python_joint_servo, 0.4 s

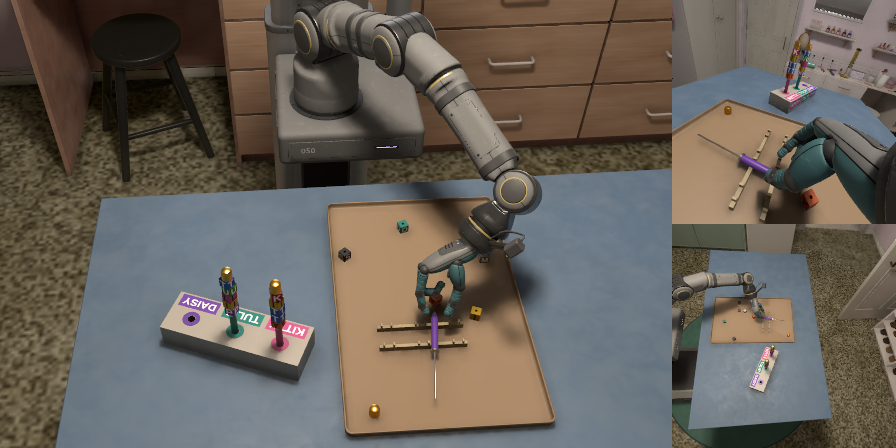R joints -28 60 0 54 131 -76 -26, 626 134 892, 50 -8 -86, -15 -99 0, 12, tips 13 22 105, 13 56 105, 5 37 62. Torso joints 514. Base. Camera 1371 -81 1852, -70 5 -71, 8 100 0
arm.servo_j([-0.487, 1.053, 0.006, 0.934, 2.291, -1.329, -0.452])
arm.gripper.move(0.012)
arm.move_thumb(0.013, 0.022, 0.105)
arm.move_index(0.013, 0.056, 0.105)
arm.move_middle(0.005, 0.037, 0.062)
torso.move(0.514)
base.move(0.000, 0.000, 0.000)

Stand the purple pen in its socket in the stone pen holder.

arm.servo_j([-0.472, 1.172, 0.010, 0.809, 2.284, -1.323, -0.464])
